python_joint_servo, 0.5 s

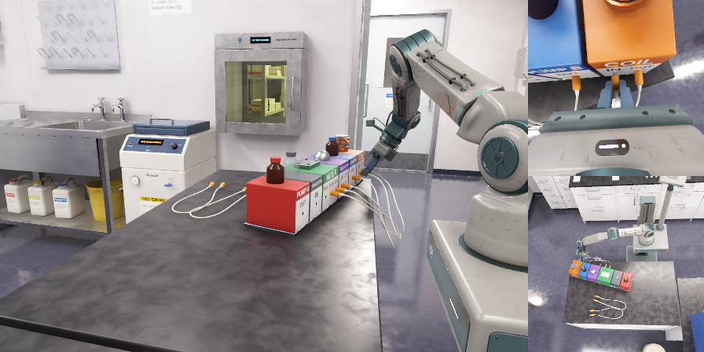R joints 61 58 -32 74 -112 -58 77, 289 -647 908, 48 -13 -87, -26 -97 0, 12. Torso joints 544. Base. Camera 318 668 1203, 24 -94 -24, -97 -25 1
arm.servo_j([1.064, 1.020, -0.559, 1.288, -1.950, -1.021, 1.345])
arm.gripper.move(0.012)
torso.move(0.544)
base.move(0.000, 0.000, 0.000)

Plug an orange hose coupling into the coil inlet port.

arm.servo_j([1.051, 1.035, -0.547, 1.252, -1.926, -1.007, 1.369])
arm.gripper.move(0.000)
base.move(0.000, 0.000, -0.002)
